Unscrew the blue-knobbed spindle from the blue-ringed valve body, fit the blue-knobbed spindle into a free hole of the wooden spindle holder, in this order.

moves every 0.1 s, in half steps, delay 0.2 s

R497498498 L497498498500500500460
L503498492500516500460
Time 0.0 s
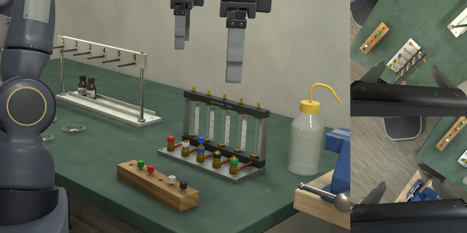C517 R522545442499600500510500599110e458500400 L506555559500600500511500599110e437496521

L513500485500540500460
L522508474500566500500
L527518467500588500460
L528532466501598498460
L529548467501604498460
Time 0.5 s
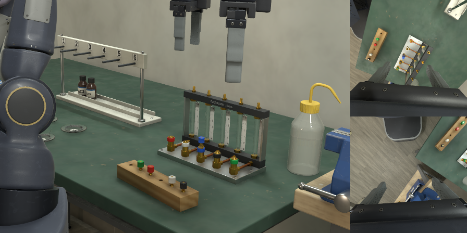C517 R522545442499600500510500599110e458500400 L509557555500600500545500589079e438497522

L527564470500602500469
L522578474500602500500
L516586480500604500500
L510584485501602498500
L505582489501602498500
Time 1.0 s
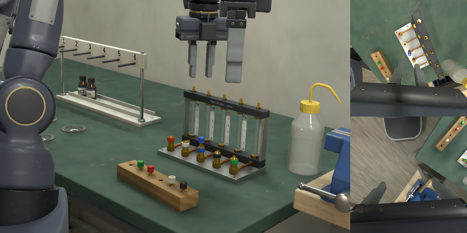C517 R522545442499600500510500599110e458500400 L517574548499600500599501516026e443498524

L503574492500600500500
L502562494500602500500
L499550497498602499500
L498534499498580499500
L498520499501552498500
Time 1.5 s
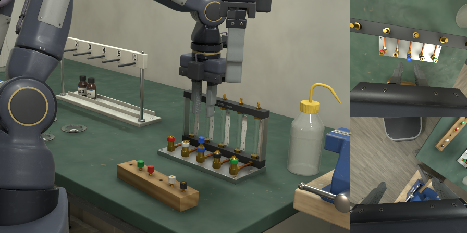C517 R522545442499600500510500599110e458500400 L518595546500600500564500423026e451501528

L498508499501530498500
L499506497500524500500e501506510
L499508497500522500500e497512527
L497506498500518500500e489516534
hold
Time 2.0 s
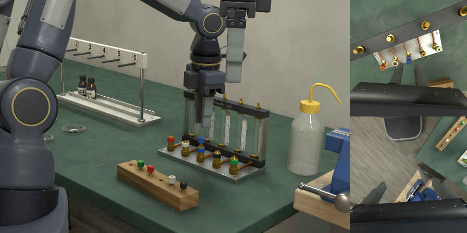C517 R522545442499600500510500599110e458500400 L519599546500600500536500407026e451502529

L498498499
hold
hold
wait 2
L497496498
hold
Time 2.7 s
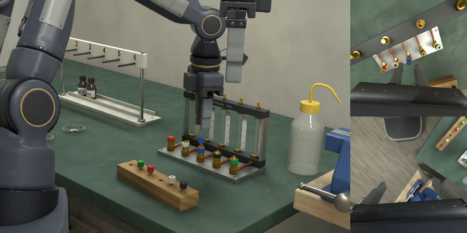C517 R522545442499600500510500599110e458500400 L519600546500600500530500405026e450504534

hold
L497498498
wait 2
L497508498
L498522496
L498532496
L498532496
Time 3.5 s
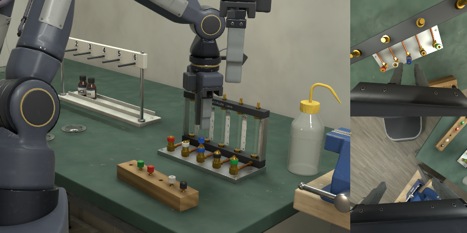C517 R522545442499600500510500599110e458500400 L518601546500600500530500405026e450505534

L498528499
L498522499
L497512498
hold
L498498499
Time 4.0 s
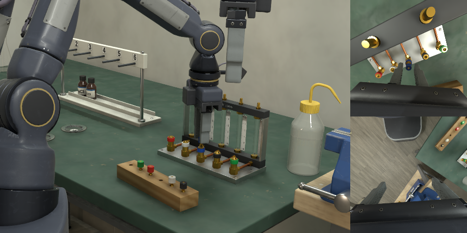C517 R522545442499600500510500599110e458500400 L518609545500600500530500405026e453507536

hold
L498498499500502500474
hold
hold
hold
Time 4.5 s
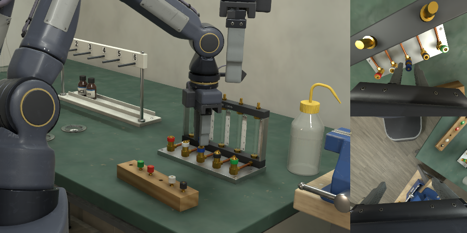C517 R522545442499600500510500599110e458500400 L518609545500600500529500404026e453507536

hold
hold
L498498499501498498500
L498498499501478498500
L498498499500450500500
L498498499500420500500
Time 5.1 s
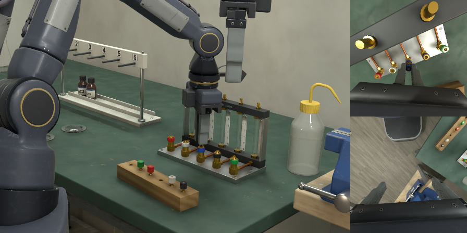C517 R522545442499600500510500599110e458500400 L518609545500600500530500405013e453507536

L498498499500398500500
L498498499500390500500
L498498499500388500500
L498498499500388500500
L498498499500388500500
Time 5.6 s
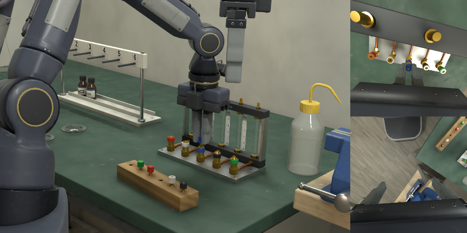C517 R522545442499600500510500599110e458500400 L518609545500600500591500460013e455505533

L498498499500384500500
L498498499500386500500
L497498501500388500500
L496498499500386500500
L496498499500388500500
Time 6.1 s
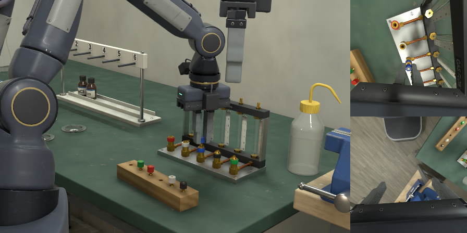C517 R522545442499600500510500599110e458500400 L518609545500600500581500559013e456504530

L497498498500386500500
L497498498500388500500
L497498498500388500500
L497498498500386500500e503498495
L497498498500386500500
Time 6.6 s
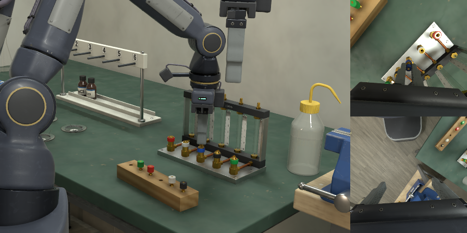C517 R522545442499600500510500599110e458500400 L519609545500600500501500600013e457504528

L497498498500388500500
L497498498500388500500
L498498496500388500500
L498498496500388500500
L498498496500386500500
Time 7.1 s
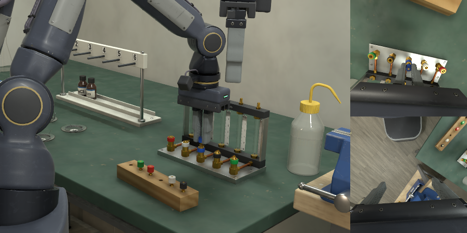C517 R522545442499600500510500599110e458500400 L518609546500600500413500550013e459503525

L498498496500388500500
L498498496500384500500
L498498496498386499500
L498498496498388499500
L499498497500386500500
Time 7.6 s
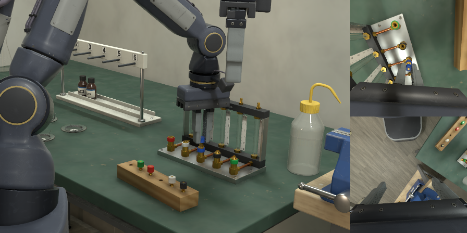C517 R522545442499600500510500599110e458500400 L518609546500600500413500450013e461502522

L499496497500386500500
L499496497500386500500
L499496497500402500500e507500490
L499496497501422498500
L499496497501452498500
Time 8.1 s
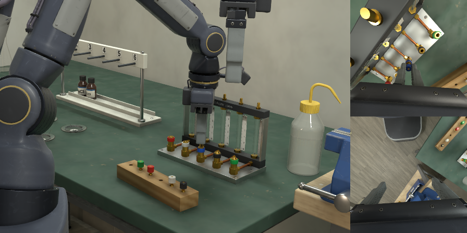C517 R522545442499600500510500599110e458500400 L518609545500600500499500400013e463501517

hold
hold
L499496497500502500510
L499496497500500500508
hold
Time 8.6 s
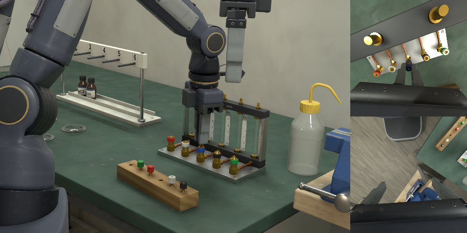C517 R522545442499600500510500599110e458500400 L518609545500600500537500407013e464501516

hold
L497498501500504500500
L497500501500524500500
L498500499500550500500
L498498499500580500500
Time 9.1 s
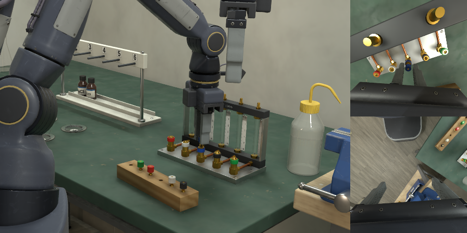C517 R522545442499600500510500599110e458500400 L518609545500600500530500405021e464501516

L498498499500600500500
L496498499500612500500
L497498498500614500500
L498498499500612500500
L498498499500612500500
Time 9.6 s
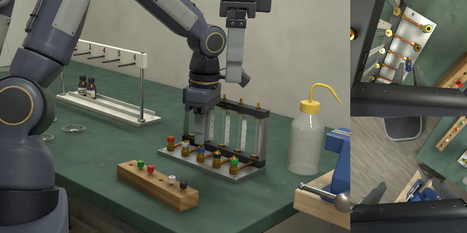C517 R522545442499600500510500599110e458500400 L518609545500600500454500411021e462502519

L498498499500614500500
L497498498500614500500
L499498497500612500500
L498496499500614500500
L498496499500614500500
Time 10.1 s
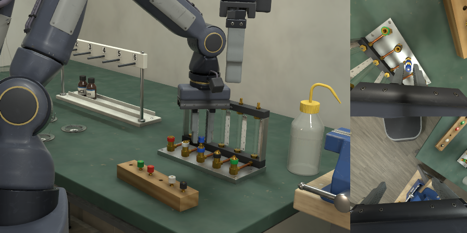C517 R522545442499600500510500599110e458500400 L518609545500600500400500495021e460502523

L498498499500612500500
L498500499500612500500
L498498499500612500500
L497498498500614500500
L497498498500612500500
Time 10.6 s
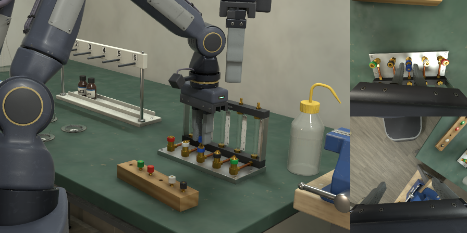C517 R522545442499600500510500599110e458500400 L518609545500600500455500589021e458503527

L498498499500616500500
L498498499500612500500
L498498499500614500500
L497498498500612500500
L498498499501614498500
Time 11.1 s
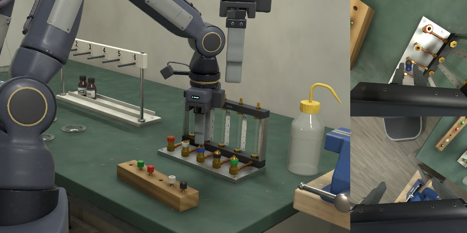C517 R522545442499600500510500599110e458500400 L518609545500600500555500584021e456504529

L498498499501612498500
L498498499500612500500
L498498499500614500500
L498498499500614500500
L497498498501612498500
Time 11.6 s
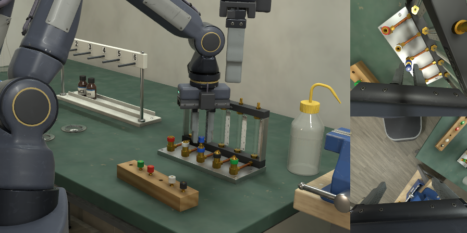C517 R522545442499600500510500599110e458500400 L518609545500600500600500506021e455505532

L497498498501614498500
L498498499502614501500
L498498499502596501500
L498498499500578500500
L498498499498548499500e495506511
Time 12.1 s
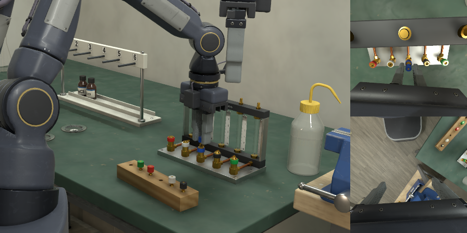C517 R522545442499600500510500599110e458500400 L518609545500600500556500417021e454506534

hold
hold
hold
L498498496501500498480
hold
L498496499
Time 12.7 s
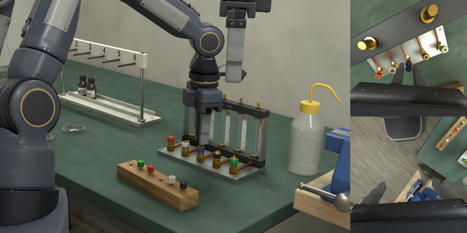C517 R522545442499600500510500599110e458500400 L518609545500600500530500405021e453507536

hold
hold
L499498497500500500500
L499498497500490500500
L499498497500464500500
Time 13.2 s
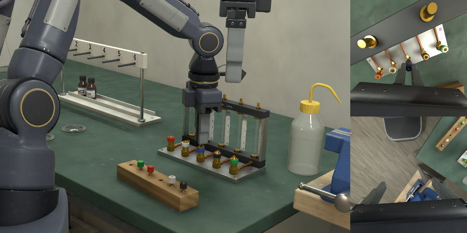C517 R522545442499600500510500599110e458500400 L518609545500600500530500405013e453507536

L499498497500436500500
L498498499500410500500
L498498499500394500500
L498498499500388500500
L498498499500386500500
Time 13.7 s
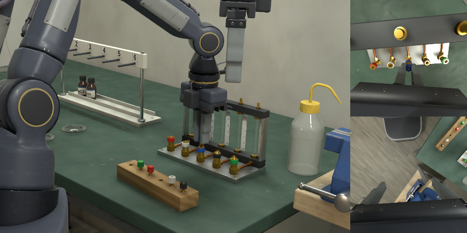C517 R522545442499600500510500599110e458500400 L518609545500600500574500433013e454506534

L498498499500384500500
L498498499500386500500
L498498499500386500500
L498498499500386500500
L497498498500386500500
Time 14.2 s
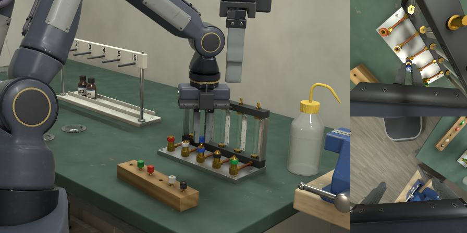C517 R522545442499600500510500599110e458500400 L518609545500600500595500530013e456505531

L497498498500388500500
L497498498498386499500
L497498498498386499500
L497496498500386500500
L497496498500386500500
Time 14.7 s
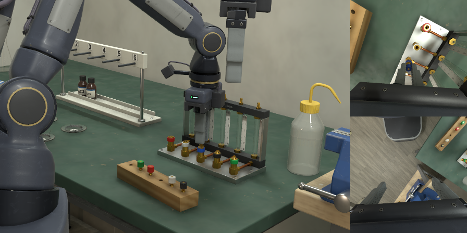C517 R522545442499600500510500599110e458500400 L518609545500600500531500595013e457504529

L498496496500386500500
L498496496500388500500
L498496496500386500500
L498496496500386500500
L498496496500388500500e503498495
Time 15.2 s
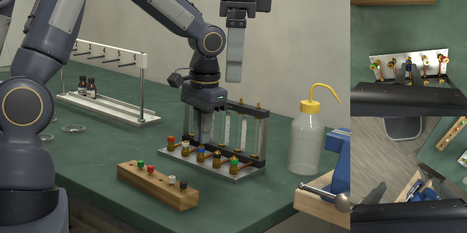C517 R522545442499600500510500599110e458500400 L518609545500600500434500575013e458503525

L498496496500386500500
L498496496500386500500
L498496496500388500500
L498496496500386500500
L498496496500386500500
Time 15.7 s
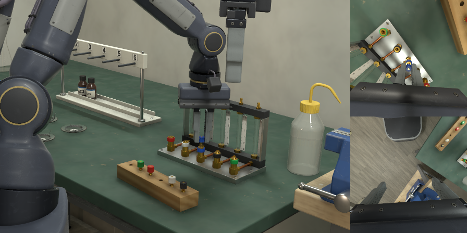C517 R522545442499600500510500599110e458500400 L518608546500600500402500480013e460502523

L498496496500386500500
L498496496500386500500
L498496496501386498500
L499496497501396498500
L499496497500412500500
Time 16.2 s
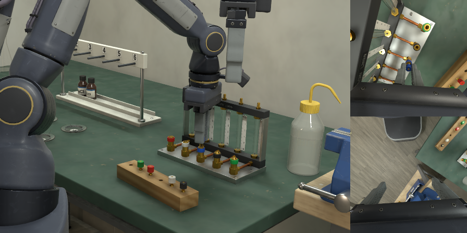C517 R522545442499600500510500599110e458500400 L518608545500600500469500405013e462501519

L499496497500436500500
L499496497500466500500
hold
hold
L499496497500500500510
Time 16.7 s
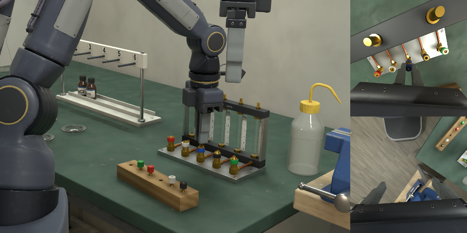C517 R522545442499600500510500599110e458500400 L518608545500600500537500407013e464501515

L499496497500500500508
hold
hold
L497498498500504500500
L496500499500524500500
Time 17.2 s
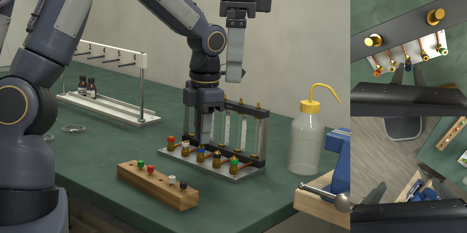C517 R522545442499600500510500599110e458500400 L519608545500600500537500407023e464501515

L497500501500550500500
L498498499500578500500
L498496499500600500500
L497498498500610500500
L498498499500612500500
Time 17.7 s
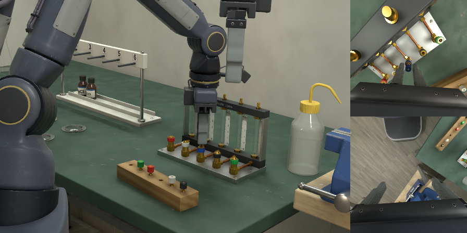C517 R522545442499600500510500599110e458500400 L518608545500600500493500400021e463501517

L498498499500614500500
L498498499500612500500
L497498498500612500500
L497498498500614500500
L498498499500614500500
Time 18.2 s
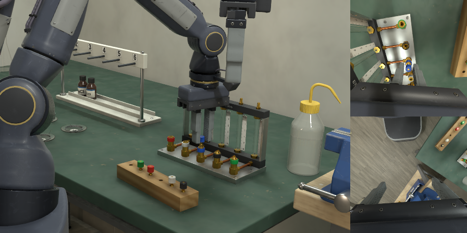C517 R522545442499600500510500599110e458500400 L518608545500600500411500455021e461502521

L498498499500614500500
L498498499500612500500
L498498499500614500500
L498498499500612500500
L499496497500614500500
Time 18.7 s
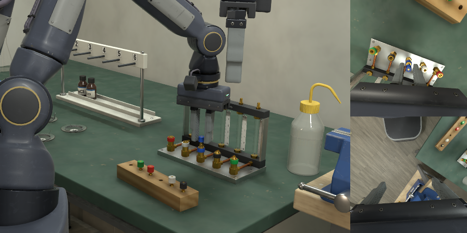C517 R522545442499600500510500599110e458500400 L518608545500600500416500555021e459502524

L498498499500614500500
L498498499500612500500
L497498498500614500500
L497498498500612500500
L498498499500612500500
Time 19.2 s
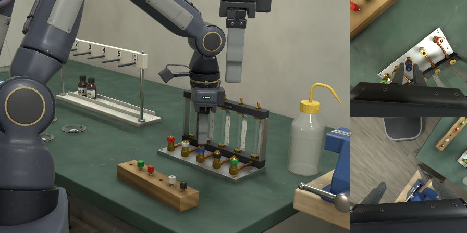C517 R522545442499600500510500599110e458500400 L518608545500600500516500599021e457503528

L498498499500616500500
L498498499501612498500
L499498497501614498500
L498498499500612500500
L498498499502614501500
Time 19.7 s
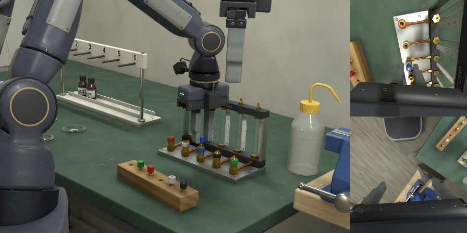C517 R522545442499600500510500599110e458500400 L518608545500600500589500546021e456504530

L498498499500614500500
L498498496500614500500
L497498498500614500500e493506517
L497498498500612500500
L498498499500598500500
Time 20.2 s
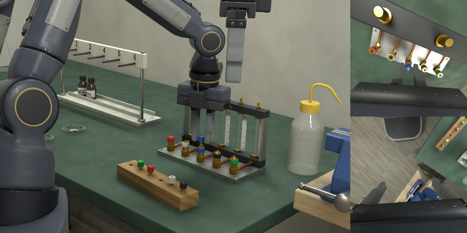C517 R522545442499600500510500599110e458500400 L518608545500600500578500437021e454506534

L499498497501578498500
L498498499501548498500
L498498499500520500500
hold
hold
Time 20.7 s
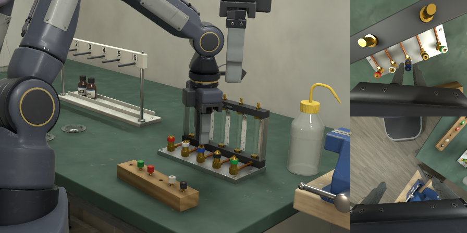C517 R522545442499600500510500599110e458500400 L518608545500600500530500405021e453506535

L498498499500498500480
hold
hold
hold
hold
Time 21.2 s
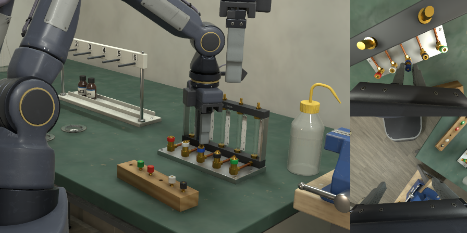C517 R522545442499600500510500599110e458500400 L518608545500600500530500405013e453507536

L498498496501478498500
L498498496501450498500
L498496496498420499500
L498496496498400499500
L498496496500390500500
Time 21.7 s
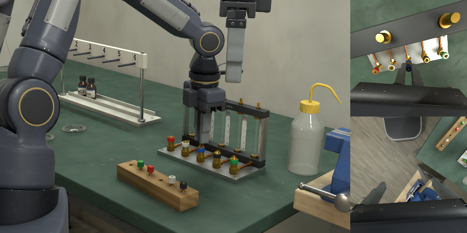C517 R522545442499600500510500599110e458500400 L518608545500600501552500415013e454506535

L498496496500386500500
L498496496498386499500
L498496496498386499500
L498496496500384500500
L498496496500386500500
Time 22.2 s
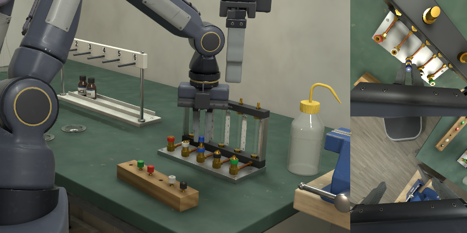C517 R522545442499600500510500599110e458500400 L518608545500600500600500500013e455505532

L498496496500384500500
L498496496500386500500
L498496496500388500500
L498496496500386500500
L498496496500386500500
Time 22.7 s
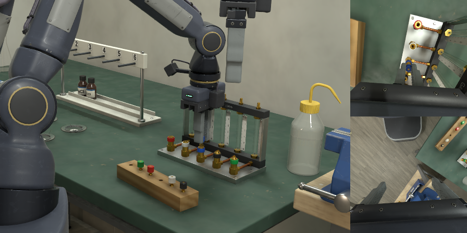C517 R522545442499600500510500599110e458500400 L518608545500600500550500586013e456504529

L498496496501386498500
L498496496501386498500
L498496496498388499500
L498496496498386499500
L498496496500384500500e504500493
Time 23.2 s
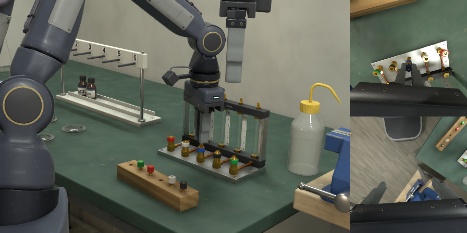C517 R522545442499600500510500599110e458500400 L518608545500600500443500582013e458503526

L498496496500386500500
L498496496498386499500
L498496496500386500500
L498496496500386500500
L498496496500386500500
